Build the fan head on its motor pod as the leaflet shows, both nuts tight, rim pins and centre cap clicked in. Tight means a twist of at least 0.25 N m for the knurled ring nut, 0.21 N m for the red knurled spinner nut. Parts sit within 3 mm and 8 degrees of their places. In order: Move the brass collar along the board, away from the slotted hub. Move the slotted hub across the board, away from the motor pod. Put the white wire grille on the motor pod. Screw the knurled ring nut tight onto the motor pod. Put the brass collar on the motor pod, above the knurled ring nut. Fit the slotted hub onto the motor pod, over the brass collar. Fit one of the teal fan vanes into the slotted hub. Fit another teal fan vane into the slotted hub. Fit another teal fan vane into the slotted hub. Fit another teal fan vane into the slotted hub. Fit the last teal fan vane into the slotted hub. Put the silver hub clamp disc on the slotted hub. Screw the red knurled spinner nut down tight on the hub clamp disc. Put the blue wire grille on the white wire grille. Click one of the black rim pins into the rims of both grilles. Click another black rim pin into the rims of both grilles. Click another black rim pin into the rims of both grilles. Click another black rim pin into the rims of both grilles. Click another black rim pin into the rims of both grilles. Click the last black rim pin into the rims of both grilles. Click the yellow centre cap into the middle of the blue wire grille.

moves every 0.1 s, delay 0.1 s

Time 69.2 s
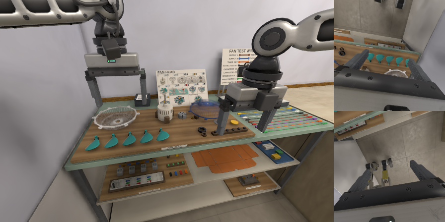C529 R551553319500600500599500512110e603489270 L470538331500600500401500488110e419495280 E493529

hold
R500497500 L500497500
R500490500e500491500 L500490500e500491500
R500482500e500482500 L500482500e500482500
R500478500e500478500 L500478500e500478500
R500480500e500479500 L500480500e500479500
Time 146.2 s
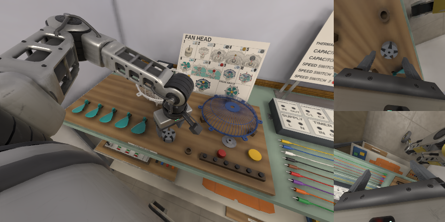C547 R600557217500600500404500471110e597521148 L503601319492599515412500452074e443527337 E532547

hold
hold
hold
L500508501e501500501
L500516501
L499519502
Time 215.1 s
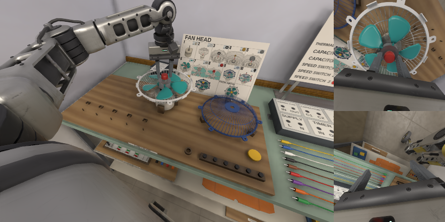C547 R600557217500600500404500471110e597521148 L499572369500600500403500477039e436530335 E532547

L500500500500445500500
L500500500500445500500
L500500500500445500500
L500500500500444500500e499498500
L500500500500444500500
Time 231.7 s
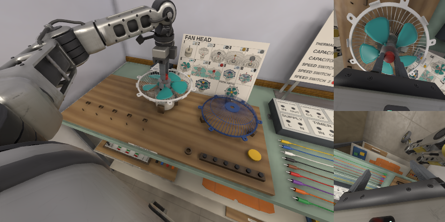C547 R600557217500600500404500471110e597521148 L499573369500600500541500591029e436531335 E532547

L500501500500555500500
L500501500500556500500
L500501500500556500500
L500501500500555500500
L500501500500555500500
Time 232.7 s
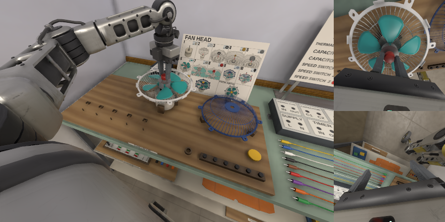C547 R600557217500600500404500471110e597521148 L499573369500600500563500422029e436531335 E532547

L500501500500556500500
L500501500500556500500e499496501
L500501500501556500500
L500501500501555500500
L500501500501555500500
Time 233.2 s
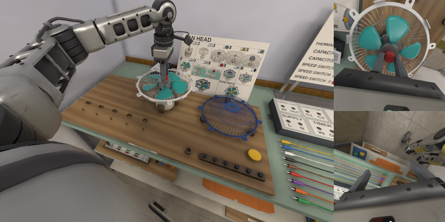C547 R600557217500600500404500471110e597521148 L499573369500600500465500406029e436530335 E532547

L500501500500556500500
L500501500500556499500
L500501500500555499500
L500501500500555499500
L500501500500556499500
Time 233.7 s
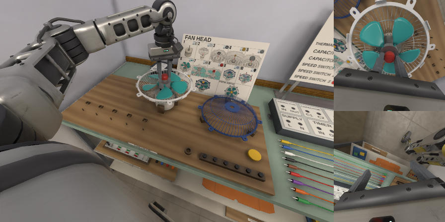C547 R600557217500600500404500471110e597521148 L499573369500600500402500481029e436530335 E532547

L500501500500556499500
L500501500500554499500
L500501500500549499500
L500501500500540499500
L500501500500523499500
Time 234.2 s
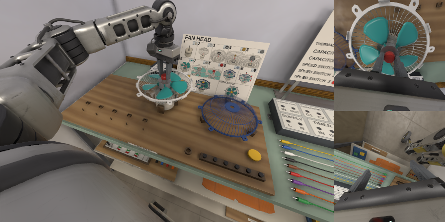C547 R600557217500600500404500471110e597521148 L499573369500600500428500569029e436530335 E532547

L500501500500508499500
hold
L500500500500500500500
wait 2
L500500500500500500510
hold
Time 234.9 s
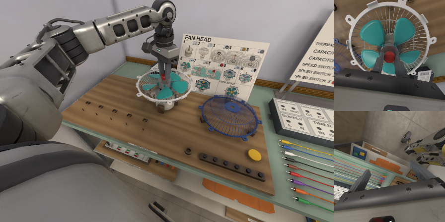C547 R600557217500600500404500471110e597521148 L499573369500600500438500579029e436530335 E532547

hold
hold
L500500500500497500500
L500500500500482500500e500498501
L500500500499466500500
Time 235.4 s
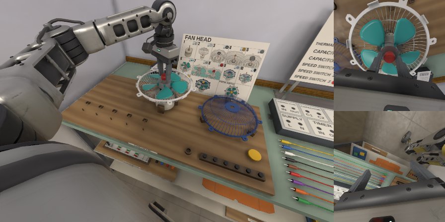C547 R600557217500600500404500471110e597521148 L499573369500600500435500576039e436530335 E532547

L500500500499453500500
L501501500500445500500
L501500500500441500500
L500500500500441500500
L500500500500441500500e498498500
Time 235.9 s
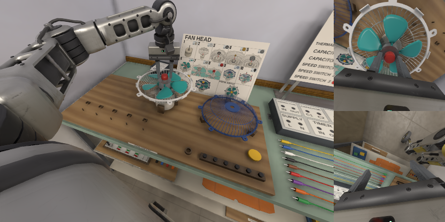C547 R600557217500600500404500471110e597521148 L499573369500600500400500492039e436530335 E532547

L500500500500440500500
L500499500500440500500
L500500500500441500500
L500501500500441500500
L500500500500441500500
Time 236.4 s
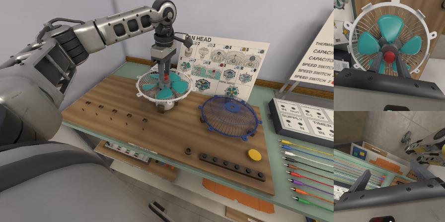C547 R600557217500600500404500471110e597521148 L499573369500600500462500408039e436530335 E532547

L500500500500440500500
L500500500500440500500
L500500500500441500500e498497500
L500500500500441500500
L500500500500441500500
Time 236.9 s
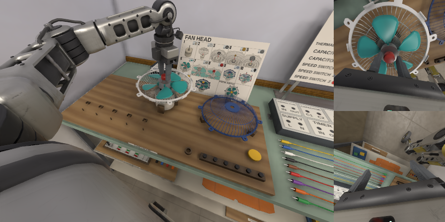C547 R600557217500600500404500471110e597521148 L499573369500600500565500424039e436530335 E532547

L500500500500441500500
L500500500500440500500
L500500500500440500500
L500500500500441500500
L500500500500441500500
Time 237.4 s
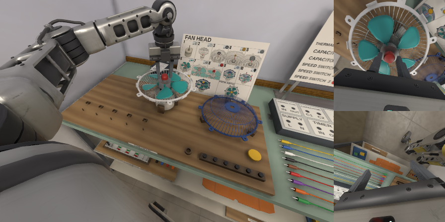C547 R600557217500600500404500471110e597521148 L499573369500600500597500524039e436531335 E532547

L500500500500441500500
L500500500499442500500
L500500500499448500500e499497500
L500500500500457500461
L500500500500474500500
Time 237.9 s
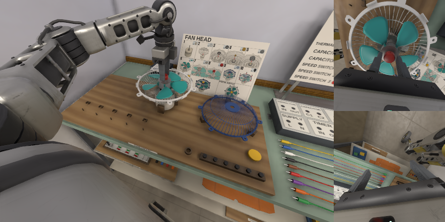C547 R600557217500600500404500471110e597521148 L499573369500600500531500595038e436531335 E532547

L500500500
hold
L500500500500503500500
L500500500500517500500
L500500500500533500500
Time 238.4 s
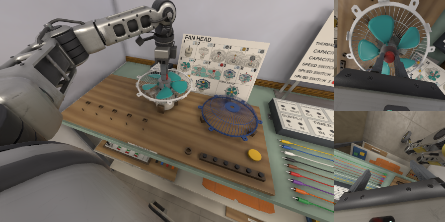C547 R600557217500600500404500471110e597521148 L499573369500600500520500598028e436530335 E532547

L500500500500547500500
L500500500500555500500
L500500500500558500500
L500500500500558500500
L500500500500558500500
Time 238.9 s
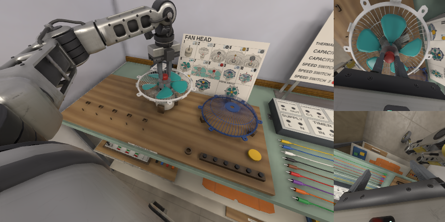C547 R600557217500600500404500471110e597521148 L499573369500600500590500543028e436530335 E532547

L500500500500558500500
L500500500500558499500
L500500500500559499500
L500500500500559499500
L500500500500558499500e500496501
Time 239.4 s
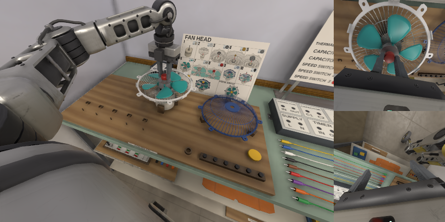C547 R600557217500600500404500471110e597521148 L499573369500600500580500440028e436531335 E532547

L501500500500558499500
L501500500500559499500
L501500500500559499500
L500500500500558499500
L500500500500558500500
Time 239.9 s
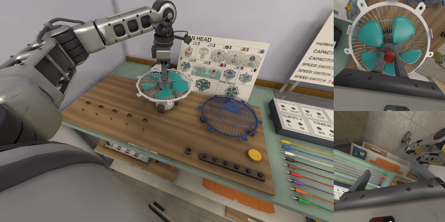C547 R600557217500600500404500471110e597521148 L499573369500600500485500401028e436530335 E532547

L500500500500559500500
L501500500500559500500
L501500500500558500500
L500500500500558500500
L500500500500559500500
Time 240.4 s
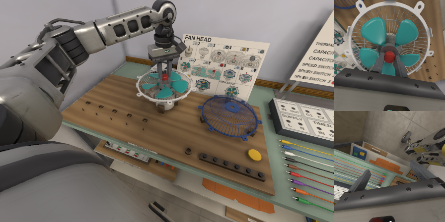C547 R600557217500600500404500471110e597521148 L499573369500600500406500466028e436530335 E532547

L500500500500559500500
L500500500500558500500e499497501
L500500500500551500500
L500500499500541500500
L500500499500529500500
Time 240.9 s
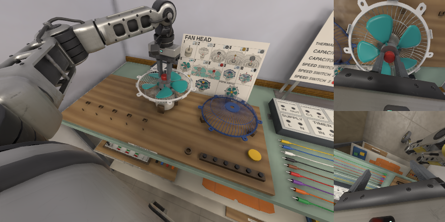C547 R600557217500600500404500471110e597521148 L499573369500600500418500558030e436530335 E532547

L500500500500519500500
L501500500500513500500
L500500500500510500500
hold
hold
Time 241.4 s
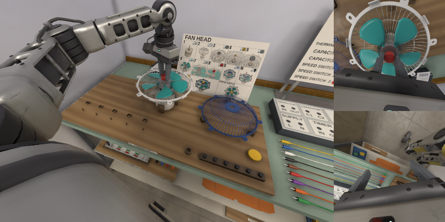C547 R600557217500600500404500471110e597521148 L499573369500600500436500577029e436530335 E532547

R500491501e503497504 L500500500500503500510
R499485506501501500500e507495508 L500498500500502500507
R495497520503501501500 L501486499500500500500
R491514535505501501500 L504475499500496500500
R489524546507502501500 L514479497501485502500
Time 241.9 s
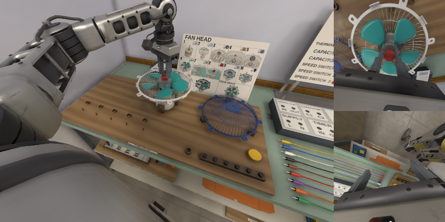C547 R599555223500600503404501472110e601520151 L499569369500600500436500577036e436529335 E532547

R487528552508502502460 L523491494502473503500
R487529555508502502460 L527502493502466503500
R487528555508502502460 L527507493502465503494
R487528555509502502460 L527510493503465503500
R487528554509502501469 L528509493504465503500
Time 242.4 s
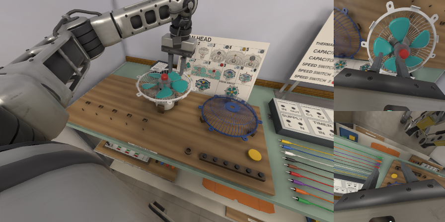C547 R592570251497599516403501476046e617531174 L511567366494600502406494534036e448526337 E532547

R487528554509502501500e508527547 L528509492504465502500
R487528555508503502500e504526546 L528509493505466502500
R487528555509503502500 L527509493505466502500
R487528554509502502500 L528509493506465502500
R487528554509502502500 L528508493506465502500
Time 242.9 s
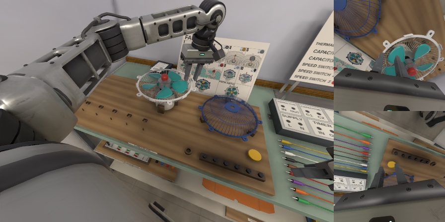C547 R585585280495595531402501480030e621547199 L526572362487599505405489470030e464528337 E532547

R488528554508502501500 L528509492507466501500
R488528553508502501500 L526513493507466501500
R489526550508502502500 L525517494508466501500
R492524537506501501500 L522526495508468501500
R496520523 L517534496507472500500
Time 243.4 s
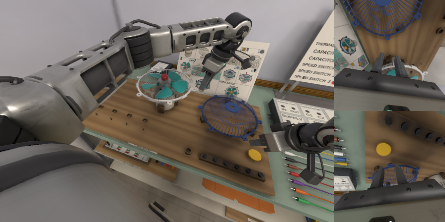C547 R578600307492590544401499484030e615560218 L541579358480598508442495419030e481530333 E532547

R499512511 L507541498505481500500
R500505503501501500500 L499543501503490500500
R501501500 L495539502501496500500
L494530503
L496517502
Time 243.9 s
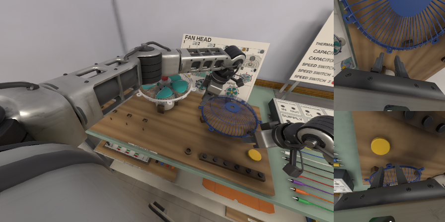C547 R577604311493589546401500485030e612563222 L542600358478597508464499407030e487540330 E532547

hold
hold
hold
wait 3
R499506503500499500500 L499506501501500500500
R499512505 L497513501
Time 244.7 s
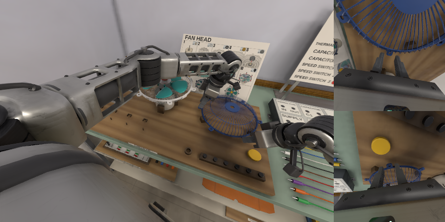C547 R578604312493589546401500485030e613563222 L542603358478597508464500407030e486542330 E532547

R499513506 L496515501
R499510505 L497512501
R499506503 L498506501
hold
hold
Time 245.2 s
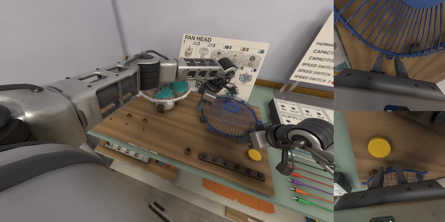C547 R577609314492589546401500484030e611566223 L540609359478597509464500407030e485544330 E532547

R500500500500500500470 L501500500500500500470
hold
hold
hold
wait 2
R501489500 L500489500
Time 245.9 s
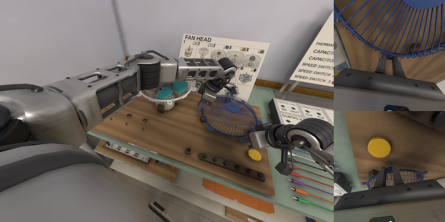C547 R577609314492589546401500484018e611566223 L540609359478597509464500407018e485544330 E532547

R501477500 L501477500
R501463500 L501463500
R501456499 L501456499
R501451500 L501451499
R501451500 L501451499
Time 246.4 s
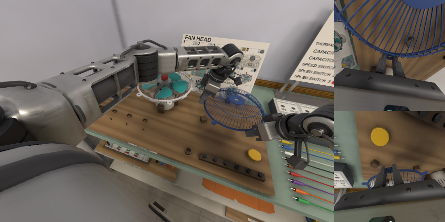C547 R577595314493589545401500484018e613560225 L541595359478597509464500407018e484538331 E532547

R500450500 L500451500
R495452501 L496453501e498471501
R482460506 L482461505e484467505
R469471510 L468472510e469471508
R459485513 L458486513e459480509
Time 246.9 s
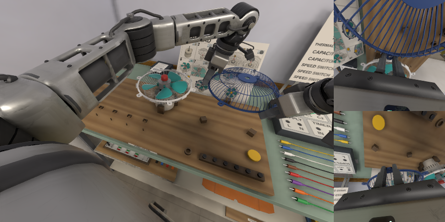C547 R573569315493589545401500484018e612549238 L536569360478597509464501407018e477520334 E532547

R455494514 L455494514e456487508
R453499514 L453499514
R453500514 L453500515
R453500514 L453500515
R453500514 L453500514
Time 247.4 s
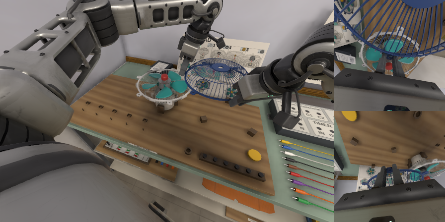C547 R551567322493589545401500484018e603547252 L514566367478597509464500407018e459517337 E532547

R453500514 L453500514
R453500514 L453500514
R453500514 L453500514
R454501513 L455501514
R459505512 L460505512
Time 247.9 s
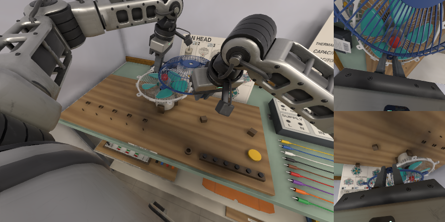C547 R526567330493589545401500484018e585544267 L489567374478597509464500407018e438519335 E532547

R465510510 L466509510
R470514509 L470513509
R473516508 L474516508
R480517505 L480517506
R487515503 L487516504
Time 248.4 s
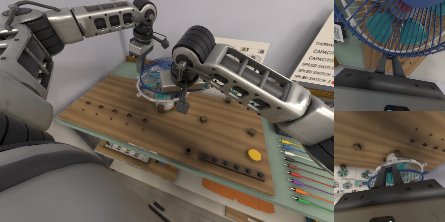C547 R507573335493589545401500484018e570544274 L470572380478597509464500407018e425522331 E532547

R494509501 L494509502
R498503500
hold
hold
hold
hold
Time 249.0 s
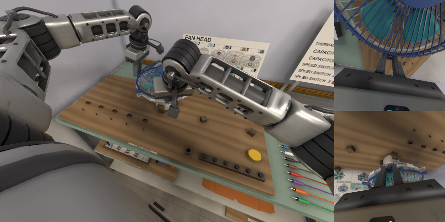C547 R504577336492589545401500484018e567546274 L467577381478597509464500407018e423524330 E532547

hold
R500502500501500499500 L501502501501500499500
R500505500 L502505502
R499506499501500499500 L501506501501500499500
R499505499 L501505501
hold
R500501500
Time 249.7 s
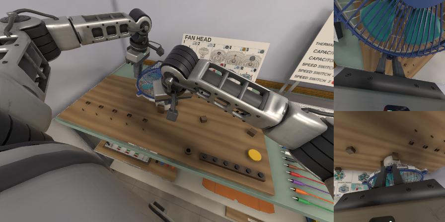C547 R504579336494588547401501485018e567547274 L467579382479597510463502407018e423525330 E532547

hold
hold
R500501500499499499510 L500501501500500500510
R500501500499499499506 L500501501500500500506
L500501500
hold
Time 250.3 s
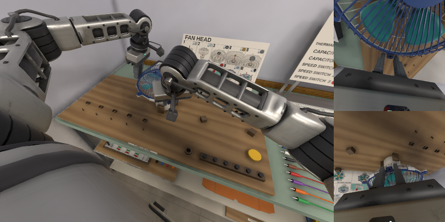C547 R503580336494589546401502485024e566547274 L467579382479597510463502407024e423525330 E532547

R500500501 L500501499
R500502501 L499503500
R500503501500500500476 L499503501500499500476
hold
R500501501
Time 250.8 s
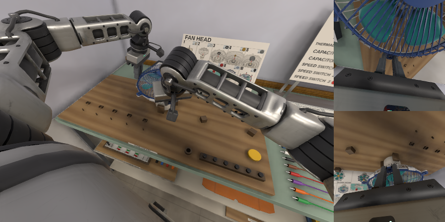C547 R504580337494589546401502484018e566547274 L467580382479597510463501407018e423525331 E532547

hold
R500501501500500500500
hold
hold
R500501501500500500510 L500501501500500500510
R500501501500500500507 L500501501500500500507
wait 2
R501495497 L501493499
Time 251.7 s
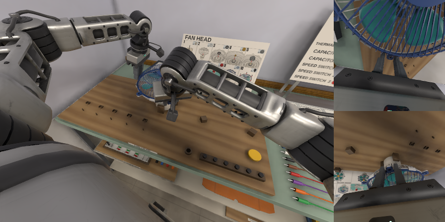C547 R504580337494589546401502485025e566547274 L467580382479597510463501407025e423525331 E532547

R503487492 L504481498
R514484484499500500500 L507468496
R530489476496500499500 L509460495e506485501
R544494470493499499500 L512460492e506483500
R551494466492499499500 L516463487500500499500
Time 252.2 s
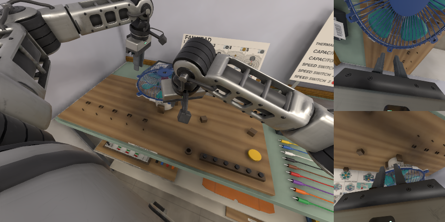C547 R512575329495590543401502484025e573546272 L470566380479597510463502407025e425521331 E532547

R554494463492499498500 L523475477499499498503
R556495462492498498500e547492471 L531492464499499497500
R556495462492498498500e548488466 L537504455499499497500
R556494462491499498500e546481462 L539509451498499497500
R556494462491499498500e542481458 L539510450498498496500
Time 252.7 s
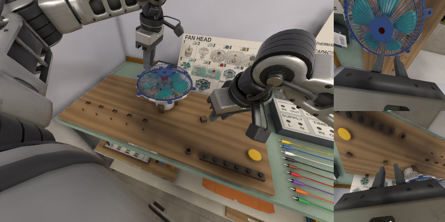C547 R541572309496595531402502481025e598544258 L485559363483598509464502407028e428517332 E532547

R556494463491499498500e537486455 L539511451498498496500
R556493462491499498500e534484450 L539510451498499496500
R556493462492499499500e528484448 L539510451497499496500
R553493460492499499500 L539510450497498495500
R550493457492498499500 L539510450498498495500
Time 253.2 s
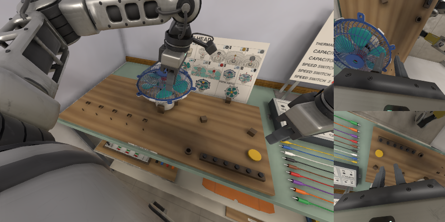C547 R571568289498599516402502479025e617535232 L506564336490599505467502406028e438516335 E532547

R545492452493498499500 L539510451498499496500e537496504
R538491446494498499500 L539510451498499496500
R530490441495498499500 L539510451498499496500
R522490438496498499500 L538510451498499496500
R517490437496498499500 L533516458498499496500
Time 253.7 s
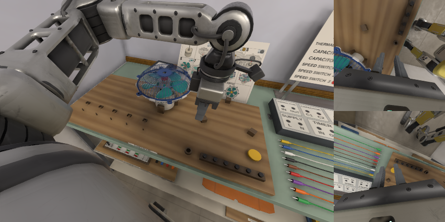C547 R591563261500600506403501476025e623532201 L527569310497600502469501405028e459516336 E532547

R514490436497498499500 L524526470498499497500
R514490436497498499500 L513536484
R513490437497498500500 L505542494
R511491445497498500500 L501544499500500499500
R509493458 L500544500
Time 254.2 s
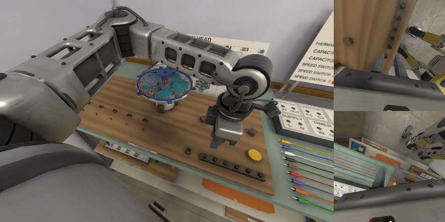C547 R598558227501600502404501472025e610526162 L536586298500600500471500404028e474523335 E532547

R506496474498499500500 L500541501e502518499
R503498489499499500500 L500534501
L500523501
L500510500
hold
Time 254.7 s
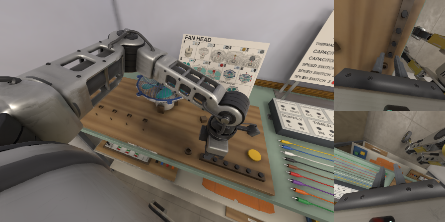C547 R600556218501600500404501470025e600525149 L536604299500600500471500404028e475533335 E532547

hold
hold
hold
L499506499
L498512498500501500500
L498515498
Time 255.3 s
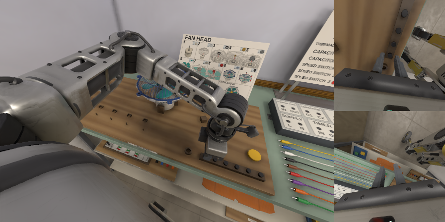C547 R600556218501600500404501471025e600525150 L535606298500600500471500404028e475534335 E532547

L499512499
L500507500
L500502500
hold
L500500500500500500472
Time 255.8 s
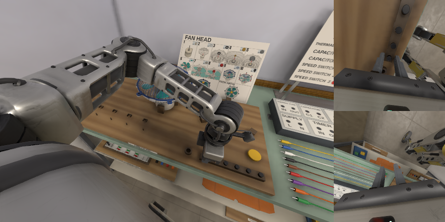C547 R600556218501600500404501471025e600525150 L535610298500600500470500405028e476536334 E532547

hold
hold
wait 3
L500494500
L500487500
L500481502
